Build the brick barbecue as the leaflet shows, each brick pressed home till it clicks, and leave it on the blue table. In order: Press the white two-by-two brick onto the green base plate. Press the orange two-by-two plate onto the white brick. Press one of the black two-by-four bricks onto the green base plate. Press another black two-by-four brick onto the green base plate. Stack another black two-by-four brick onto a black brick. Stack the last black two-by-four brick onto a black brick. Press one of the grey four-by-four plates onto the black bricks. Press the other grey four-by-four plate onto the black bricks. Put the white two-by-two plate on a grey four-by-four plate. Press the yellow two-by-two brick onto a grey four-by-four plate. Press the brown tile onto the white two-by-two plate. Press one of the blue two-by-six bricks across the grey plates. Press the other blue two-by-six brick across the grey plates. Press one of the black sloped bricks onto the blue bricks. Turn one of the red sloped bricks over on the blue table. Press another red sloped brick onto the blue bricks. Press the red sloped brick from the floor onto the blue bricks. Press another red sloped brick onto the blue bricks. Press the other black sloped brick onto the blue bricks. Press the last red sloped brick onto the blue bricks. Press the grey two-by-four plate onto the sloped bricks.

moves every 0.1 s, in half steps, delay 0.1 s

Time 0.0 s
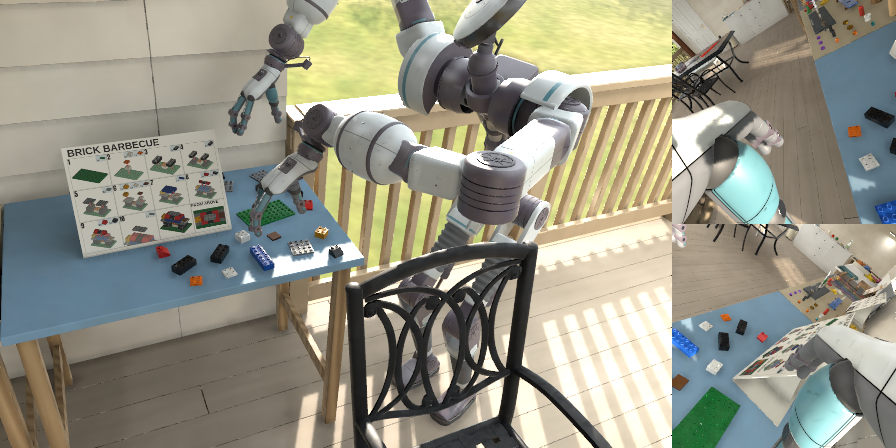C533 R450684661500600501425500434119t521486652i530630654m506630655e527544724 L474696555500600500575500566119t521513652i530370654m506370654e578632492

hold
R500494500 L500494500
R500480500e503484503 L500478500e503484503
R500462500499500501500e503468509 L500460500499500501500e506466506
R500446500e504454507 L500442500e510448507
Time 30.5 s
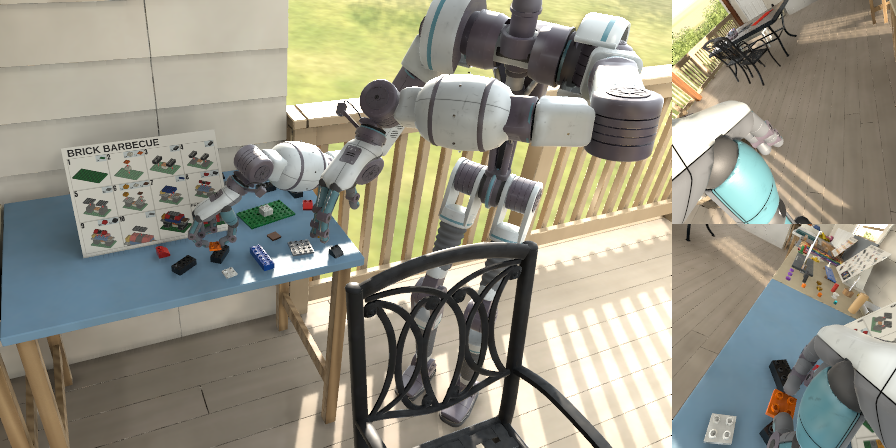C533 R429740582501599488405497468013t524533634i526579636m509556579e532717676 L508667514500600500554500584119t521513652i530370654m506370654e630598495

R543492600500486497500
R543494600501484499500
R543498600501484499500
R543500600500486497500
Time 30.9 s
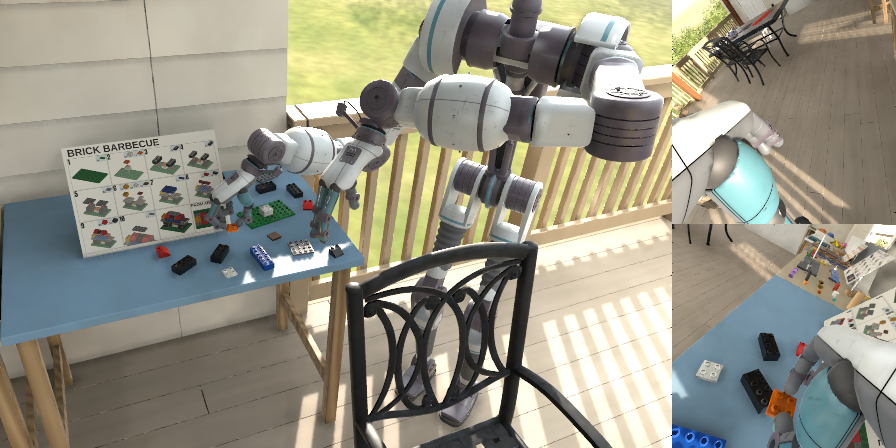C533 R438738602503599488409497459013t524533634i526579636m509556579e539716696 L508667514500600500554500584119t521513652i530370654m506370654e630598495

R543504600500486497500
R543506600500486497500
R542510598500486497500
R543512597500486497500
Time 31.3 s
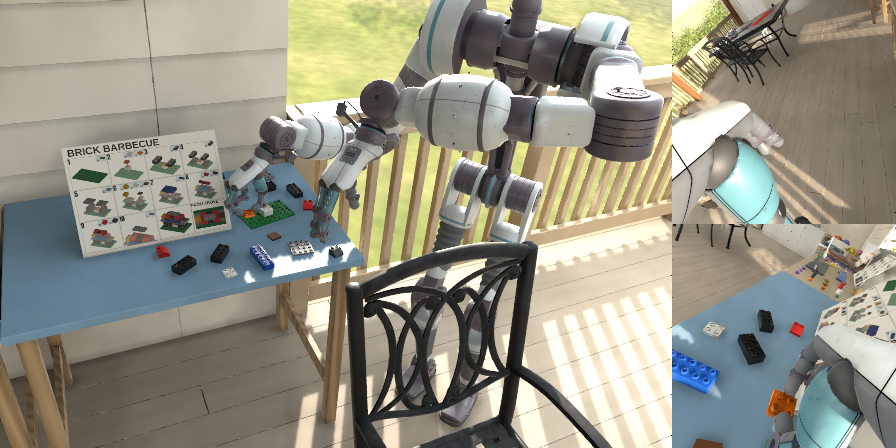C533 R447738622504599489413498450013t524533634i526579636m509556579e548711717 L508667514500600500554500584119t521513652i530370654m506370654e630598495

R541516594501486499500
R538518586501486499500
R524526557
R511532526499496499500
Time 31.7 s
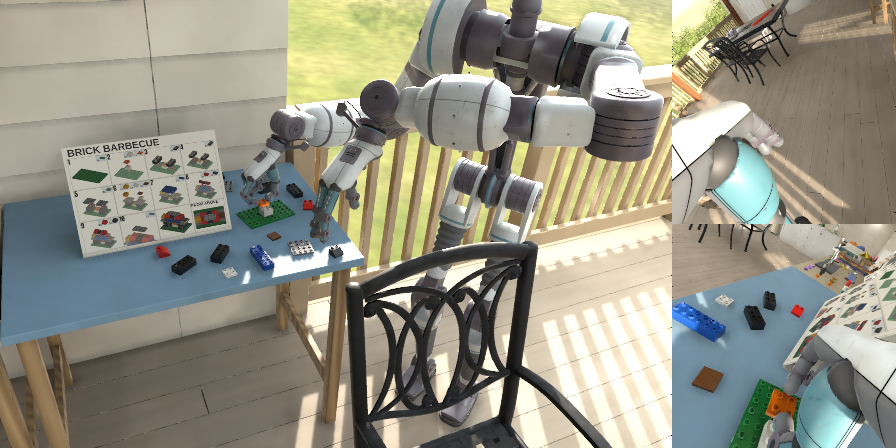C533 R455741641506599490419499442013t524533634i526579636m509556579e559704734 L508667514500600500554500584119t521513652i530370654m506370654e630598495

R503532506
R501528501
R500514500
R500506500
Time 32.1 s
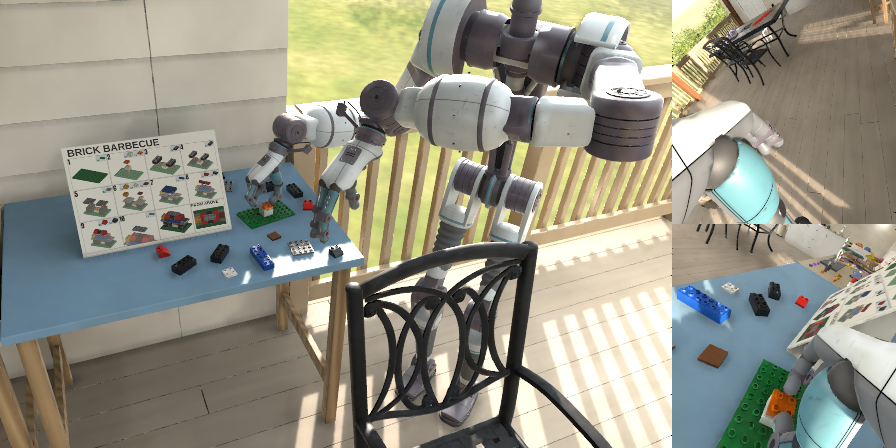C533 R457747645507599489420499440013t524533634i526579636m509556579e563703736 L508667514500600500554500584119t521513652i530370654m506370654e630597495

hold
hold
R500504500503500500500
R500504500504502501500
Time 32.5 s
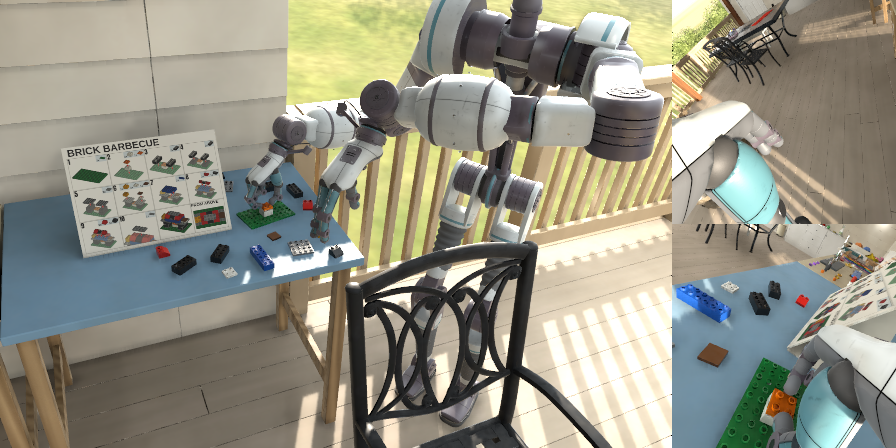C533 R457747645507599489420499440013t525533634i526579635m509556579e563703736 L508667514500600500554500584119t521513652i530370654m506370654e630597495

R500510500
R500518500
R500520500
R500518500
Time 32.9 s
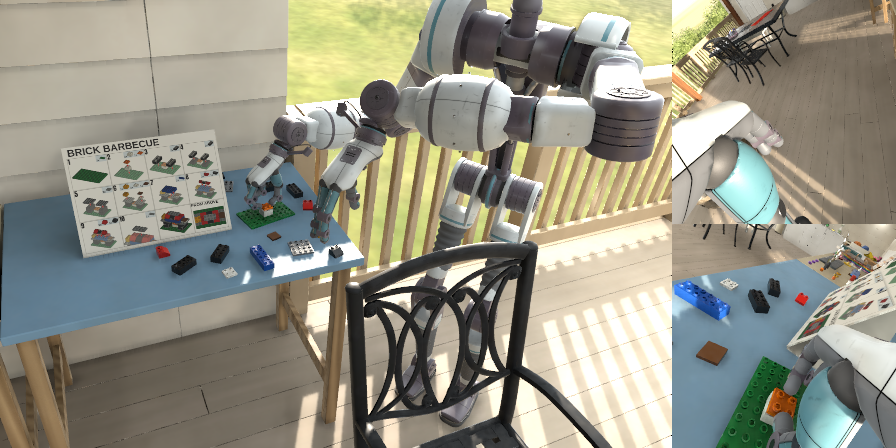C533 R457748645506599491419499441013t525533634i526579635m509556579e563703735 L508667514500600500554500584119t521513652i530370654m506370654e630597495

R499512499
R497504500
R497502500
hold
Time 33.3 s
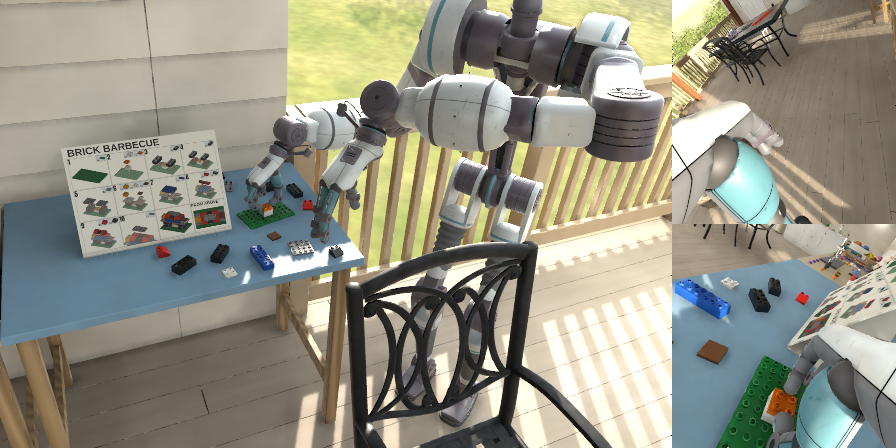C533 R457749645506599491419499441013t525533634i526580635m509556579e563703735 L508667514500600500554500584119t521513652i530370654m506370654e630598495

R500502500
hold
Rt499504499i501493498
Rt500501499i501497499
R500500500t500499500i500501500
hold
R500498500t500498500i500501500
R500496500t500498500i500502500
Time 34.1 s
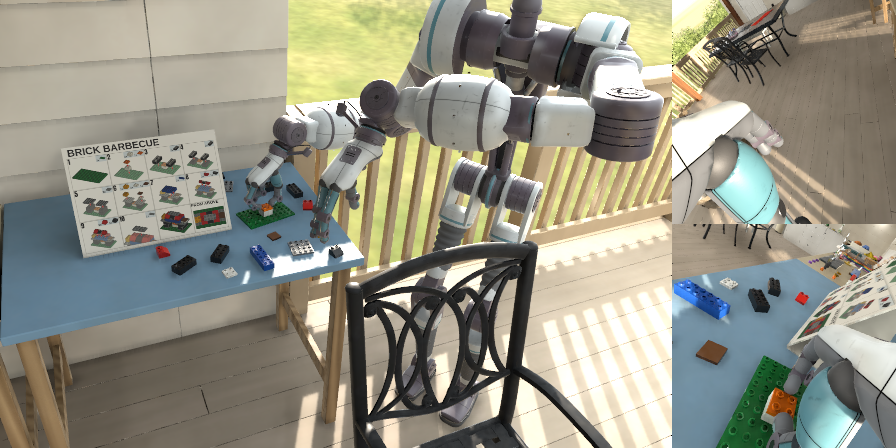C533 R457748645506599491419499441015t525533634i526580635m509556579e563703735 L508667514500600500554500584119t521513652i530370654m506370654e630598495

R500490500t500497500i499504500m500500501
R500478500t500497500i499506500m500499507
R500464500t500499500
R500458500m500500507
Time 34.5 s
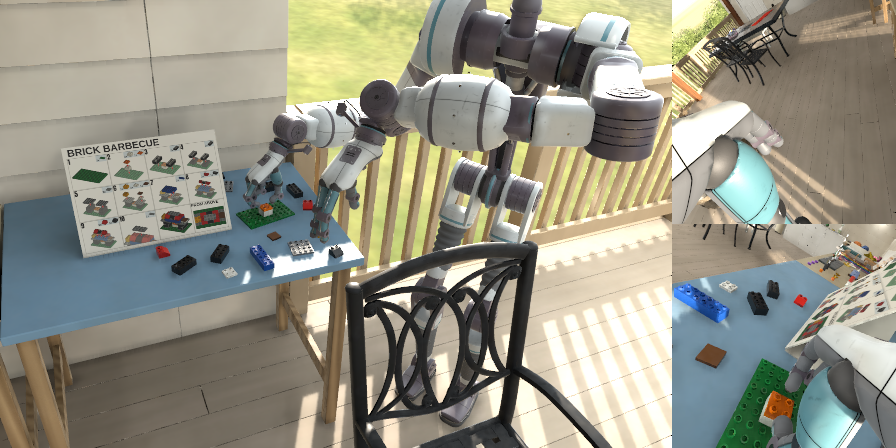C533 R456745645506599491419499441020t524529634i525585635m509555583e562703736 L508667514500600500554500584119t521513652i530370654m506370654e630597495

R500462500m500500507
R500476500m500500506
R500490500m500500504
hold
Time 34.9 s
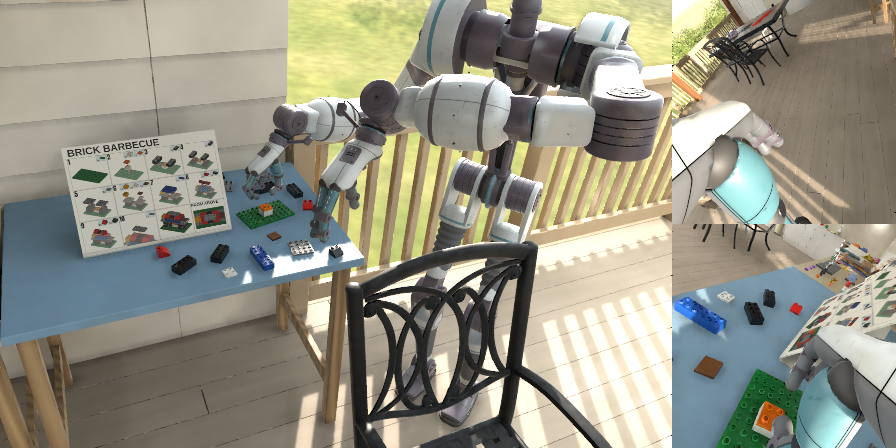C533 R456739645506599491419499441020t524530634i525587635m509555591e560702737 L508667514500600500554500584119t521513652i530370654m506370654e630597495

Rm500500501
hold
Rt500497504i499504506
Rt500486515i497517516
Rt501470519i496532517
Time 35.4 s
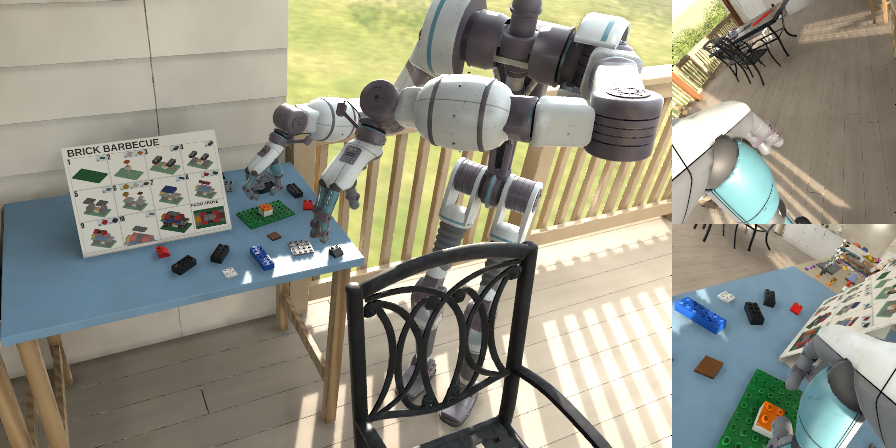C533 R456739645506599491419499441024t524527636i524590640m509555592e560701737 L508667514500600500554500584119t521513652i530370654m506370654e630597495

Rt499468514i498531510
Rt498472503i500522501
Rt497486498
Rt498493498
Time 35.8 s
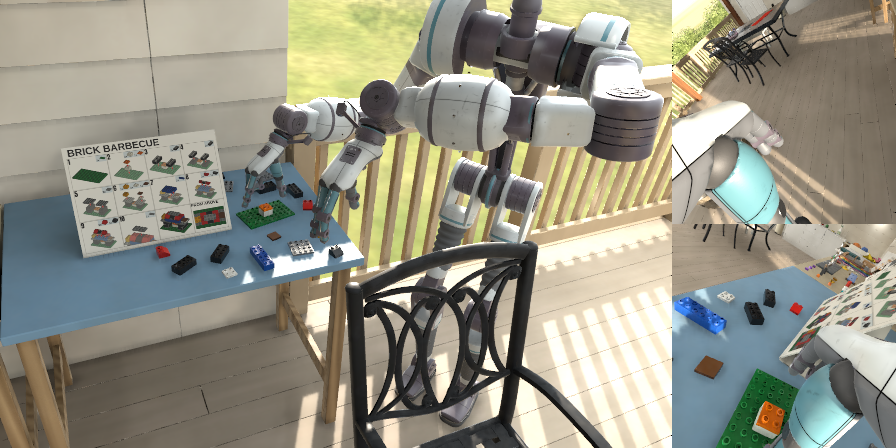C533 R456739645506599491419499441080t523490653i521627654m509555592e560701737 L508667514500600500554500584119t521513652i530370654m506370654e630597495

hold
R501498504t499506501i500499500
R499486528501500501500t500511501i500496501
R499474557504500504500t500512501i500493502
R496478588506502506500t500511500i500491501
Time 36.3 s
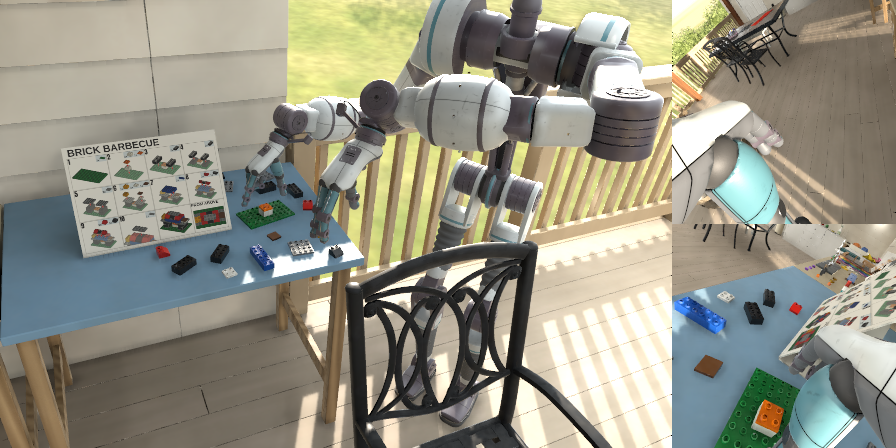C533 R456738647506599491419499441077t522493653i522627653m509555592e561701738 L508667514500600500554500584119t521513652i530370654m506370654e630597495

R495492605507504504500t500510500i500490501
R495508613508504503500t500505500i500490500
R494516609508504506500t500505500i500490500
R495520593507504504500t500506500i500498500e543480525
